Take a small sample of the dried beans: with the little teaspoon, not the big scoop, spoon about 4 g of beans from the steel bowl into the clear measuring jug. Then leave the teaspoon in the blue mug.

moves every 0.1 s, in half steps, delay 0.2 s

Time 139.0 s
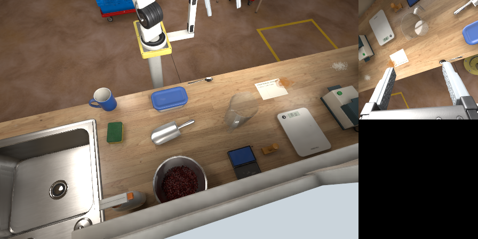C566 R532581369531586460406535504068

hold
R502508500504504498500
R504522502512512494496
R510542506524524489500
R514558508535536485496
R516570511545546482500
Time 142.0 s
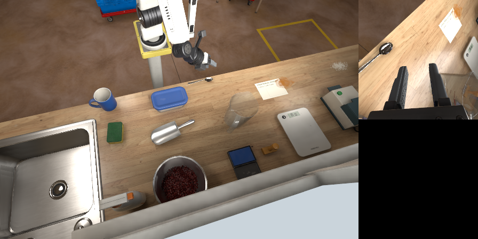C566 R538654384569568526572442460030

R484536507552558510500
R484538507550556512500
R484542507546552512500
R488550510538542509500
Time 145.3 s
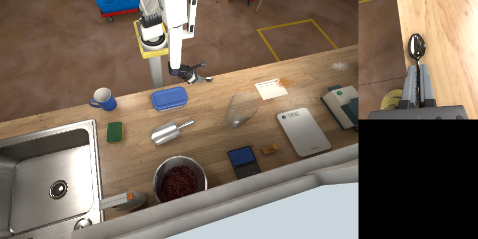C566 R534692393575565515520500402005

R502490498
R504478492
R508464488
R510450486
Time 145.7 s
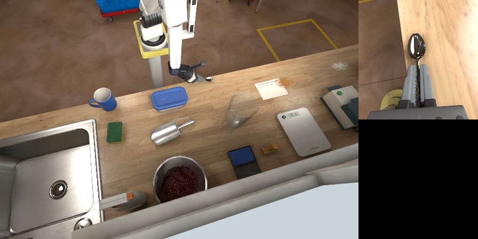C566 R534691393575565515520500402005

R510440486
R508442486
R506456488
R504472492
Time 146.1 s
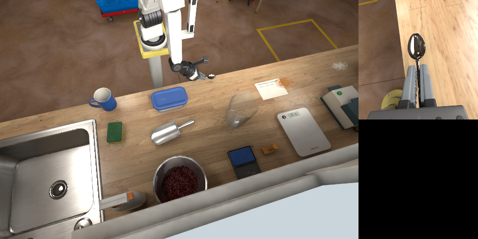C566 R536681390575565515520500402005

R502488498
hold
hold
R501490482502502500500
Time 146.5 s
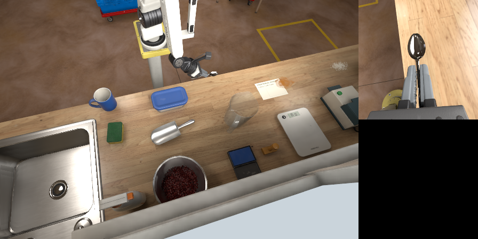C566 R536674388575565515520500402005

R501480460502504502500
R500470434500508504500
R499464410500512506500
R494464392502514510500
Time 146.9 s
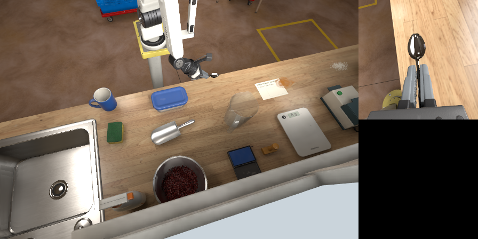C566 R537671383574565514518501402005

R488468382502516512500
R482474381502518514500
R476476381501520516500
R468480379501522516500
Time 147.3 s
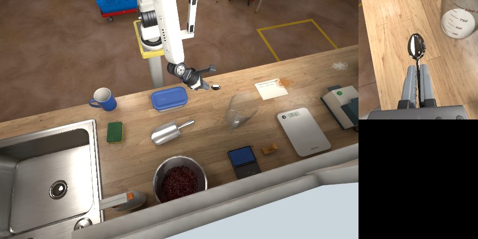C566 R535664359571570507507503400005

R464484379501524516500
R460488381499524516500
R456488383497524516500
R450490384497526516500
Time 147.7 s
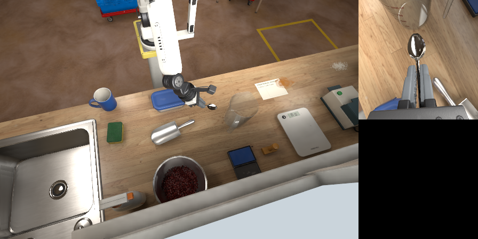C566 R528660334562578497491504400005

R446490386496526514500
R442490388494528514500
R440490388492528514500
R438490390492528512500
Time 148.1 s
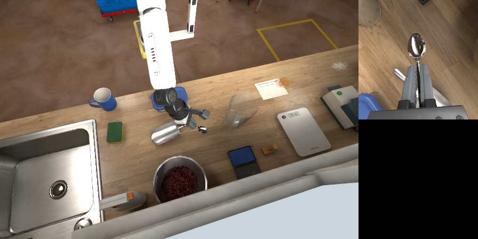C566 R516658309551585485472499404005

R436492392492528512500
R438496400492526514500
R447500410493524516500
R464514433499516524500
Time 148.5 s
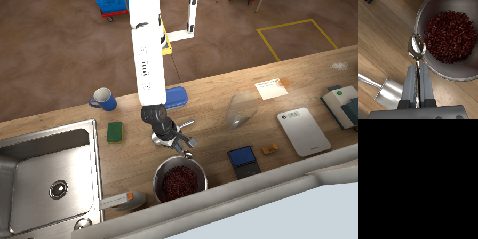C566 R503656285538588471454491412005

R482526457507506530500
R501538474513500536500
R510548486517498535500
R514554490515496531500
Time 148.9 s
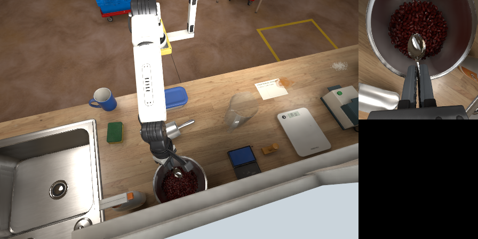C566 R496659273518594470448483416005

R514554490513496524500
R516552489509498516500
R518548489
R518538487
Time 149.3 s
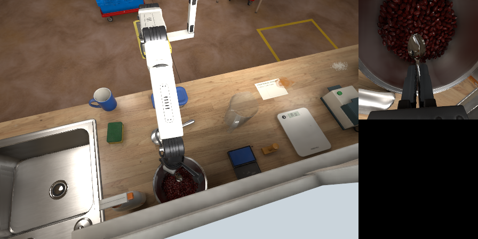C566 R499671270499598480454482413005

R518530485498500498500
R520522485498500496500
R520516487498500492500
R516510489495504484500
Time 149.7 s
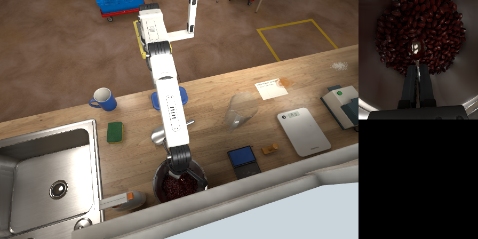C566 R503678267498598480454481413005

R512506490491506478500
R510504492491506474500
R508500494491508470500
R504496496493508470500
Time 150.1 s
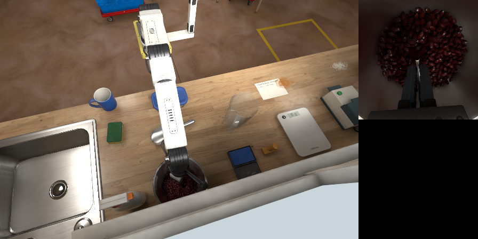C566 R506680265509597476450484415005

R504492496493506472500
R504486496491504474500
R504482498491504478500
R504478498493502484500
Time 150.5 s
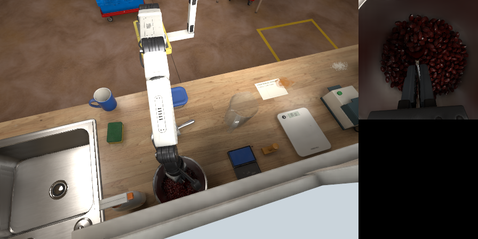C566 R507680264527591470443490419005

R502476498494500490500
R500474498492500488500
R498472502489500484500
R494472504485500480500
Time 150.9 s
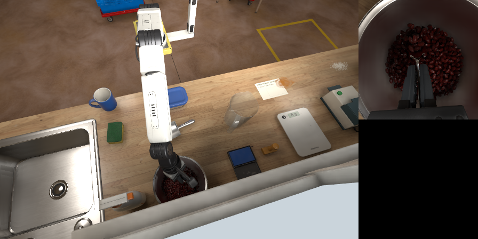C566 R508675263537586464441492420005

R492470506483500479500
R490468508483500477500
R486464510483500479500
R482460513485500480500
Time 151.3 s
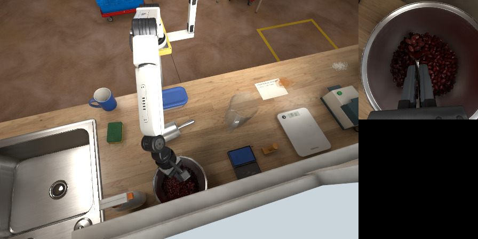C566 R506668264549575455439492421005

R479456515487500484500
R477458519490500488500
R475462519494500492500
R479472517
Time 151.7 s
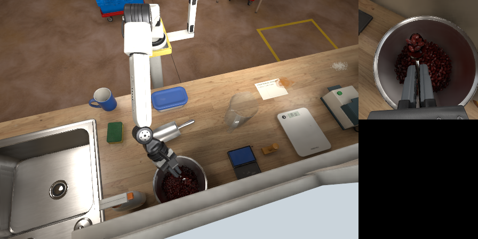C566 R502660267558563448438492422005

R484482513500500498500
R492490506
hold
R500500500
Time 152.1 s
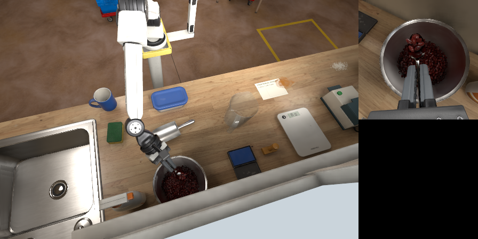C566 R498654271559560447438492422005

R500500500
hold
R500500500498500500500
R500504498496500506500
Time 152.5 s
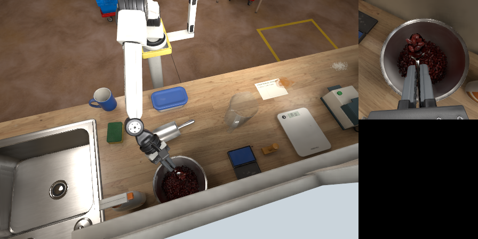C566 R498654271559560447438492422005

R502508498496500514500
R504516496495498524500
R502522494493498532500
R502526492491498536500
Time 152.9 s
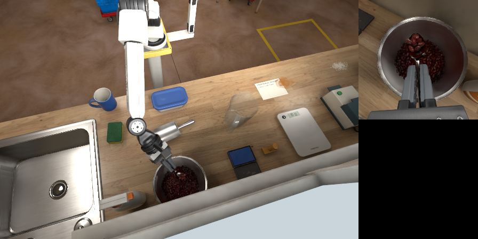C566 R498656270555563446439486422005

R504524492489498538500
R506524492491496538500
R506524492491494538500
R504522492493494532500
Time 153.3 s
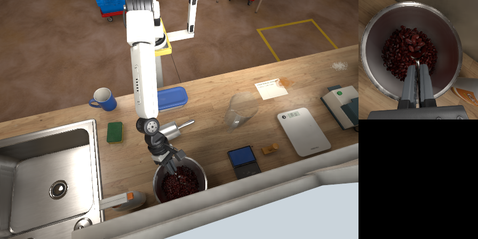C566 R499661269538572442447466423005

R504518494495494526500
R504512494495496518500
R502508496496498512500
hold
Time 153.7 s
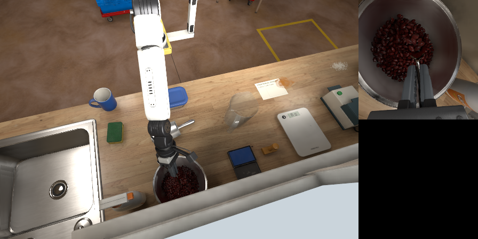C566 R500665267524576440460451422005

hold
hold
hold
hold
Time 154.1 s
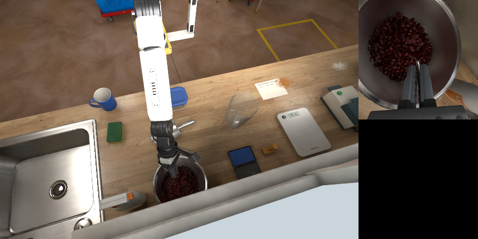C566 R500666267521576439462449423005

R500500500498498504500
R500500500496498506500
R500500500494496506500
R500500498492494508500
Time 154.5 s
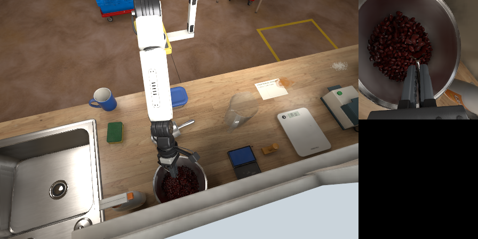C566 R500666267520576439463448423005

R500500498492494510500
R500500498490496512500
R498500500492496508500
R498500500496498506500
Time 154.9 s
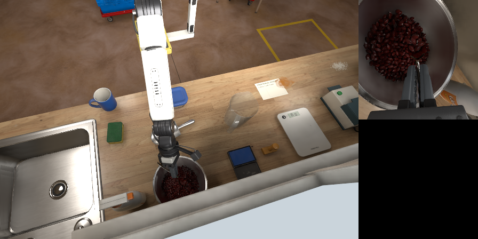C566 R500666266518574435470442425005

R498500498498500502500
hold
R500500500
hold
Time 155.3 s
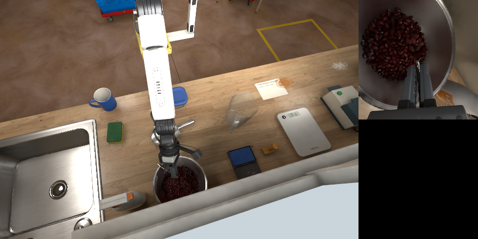C566 R500666266516573433473438426005

hold
R500500500500496502500
R500498498498494504500
R498498498496492508500
R498498498496488510500
R500498498496486510500
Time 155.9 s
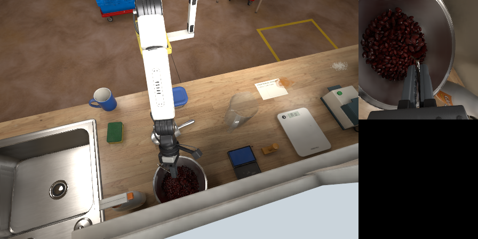C566 R500666266516573433476438426005

R500498498496486510500
R500500498498490508500
R500500498498494506500
R500500498498496502500
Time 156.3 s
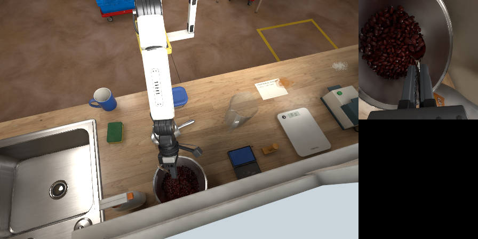C566 R500666266517572433487434426005

R500500500
hold
hold
R500500500498498500500
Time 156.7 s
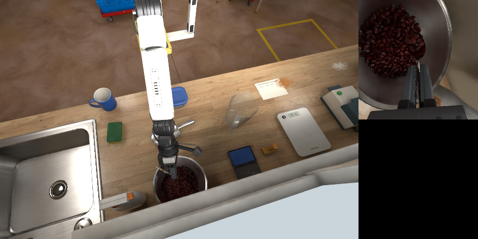C566 R500666266518572433492433426005

R500500498496494502500
R498500498496488502500
R498500498494484502500
R498502498492484502500
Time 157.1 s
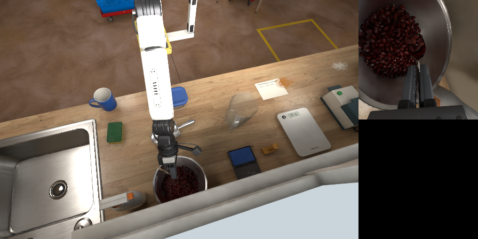C566 R500666265519571432493432427005

R498502498492484502500
R498500498492482502500
R498500498490482504500
R498500496490482504500
